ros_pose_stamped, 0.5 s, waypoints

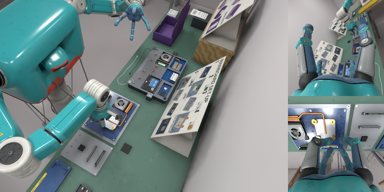R 409 -145 99, -1 -1 -100, -77 -64 2, 25, tips 0 -20 123, 19 0 123, 0 19 123, -20 0 123. L 381 231 315, 31 -95 -7, -95 -31 5, 126, tips 0 73 123, 73 0 123, 0 -73 123, -73 0 123. Base. Camera 662 -440 866, -14 53 -84, 92 37 8
right_pose: {position: {x: 0.4087, y: -0.1451, z: 0.0986}, orientation: {x: 0.905, y: -0.425, z: -0.004, w: 0.008}}
right_gripper: {position: 0.0255}
right_thumb: {thumb_x: 0.0000, thumb_y: -0.0196, thumb_z: 0.1231}
right_index: {index_x: 0.0191, index_y: 0.0000, index_z: 0.1227}
right_middle: {middle_x: 0.0000, middle_y: 0.0192, middle_z: 0.1231}
right_ring: {ring_x: -0.0196, ring_y: 0.0000, ring_z: 0.1233}
left_pose: {position: {x: 0.3805, y: 0.2310, z: 0.3148}, orientation: {x: 0.601, y: -0.416, z: 0.543, w: 0.413}}
left_gripper: {position: 0.1261}
left_thumb: {thumb_x: 0.0000, thumb_y: 0.0727, thumb_z: 0.1231}
left_index: {index_x: 0.0728, index_y: 0.0000, index_z: 0.1231}
left_middle: {middle_x: 0.0000, middle_y: -0.0728, middle_z: 0.1231}
left_ring: {ring_x: -0.0728, ring_y: 0.0000, ring_z: 0.1231}
base: {forward: 0.0000, left: 0.0000, turn_left: 0.000}

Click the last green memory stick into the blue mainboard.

right_pose: {position: {x: 0.4617, y: -0.2760, z: 0.0874}, orientation: {x: 0.901, y: -0.433, z: 0.000, w: -0.002}}
right_thumb: {thumb_x: 0.0000, thumb_y: -0.0192, thumb_z: 0.1225}
right_index: {index_x: 0.0190, index_y: 0.0000, index_z: 0.1225}
right_middle: {middle_x: 0.0000, middle_y: 0.0190, middle_z: 0.1229}
right_ring: {ring_x: -0.0199, ring_y: 0.0000, ring_z: 0.1233}
